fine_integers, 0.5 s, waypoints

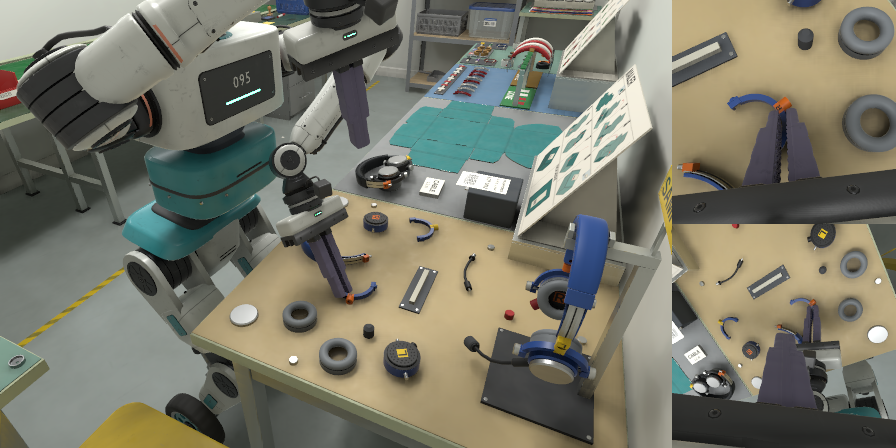R 467 -117 342, 5 25 -97, -54 -81 -24, 0. L 425 -97 19, 51 -13 -85, -23 -97 1, 7. Base. Camera 746 -636 592, -43 71 -56, 86 52 -1
46686,-11656,34188,-27665,8205,348,0,42535,-9709,1887,29296,-3354,8392,735,0,0,0

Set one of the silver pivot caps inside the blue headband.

46522,-11774,33981,-27700,8085,367,0,41462,-8293,4706,29422,-4245,8328,2035,-1,1,2
